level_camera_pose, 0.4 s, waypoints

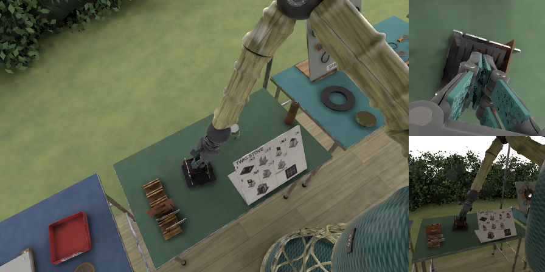R -92 941 445, -40 91 -11, -28 -1 96, 1. Base. Camera 1042, -6 85 53, 100 7 0
R477735361460591489472499596001 B500500500

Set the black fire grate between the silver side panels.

R476738361475596493471499596000 B500500499
